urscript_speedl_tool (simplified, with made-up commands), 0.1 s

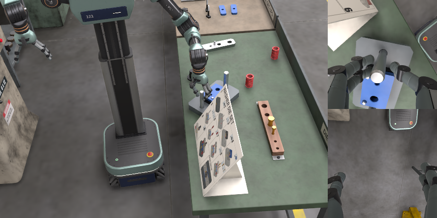R -661 998 1388, 0 100 0, 99 0 14, 126, tips 0 -75 146, 12 74 147, -12 74 147. L 94 1322 1434, 6 100 -8, -79 9 60, 27, tips 0 22 145, 12 -22 147, -12 -22 146. Base. Camera 2358, -5 70 71, 100 7 0

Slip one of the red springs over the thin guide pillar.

right: speedl(in_tool([0.000, 0.000, 0.000, 0.00, 0.00, 0.00]), a=5)
right: rq_move(0)
right: set_thumb([0.000, 0.000, 0.000])
right: set_index([0.000, 0.000, 0.000])
right: set_middle([0.000, 0.000, 0.000])
left: speedl(in_tool([-0.032, -0.035, -0.136, 0.00, -0.01, -0.04]), a=5)
left: rq_move(154)
left: set_thumb([0.000, 0.000, 0.000])
left: set_index([0.000, 0.000, 0.000])
left: set_middle([0.000, 0.013, 0.005])
set_base([0.000, 0.000, 0.00])
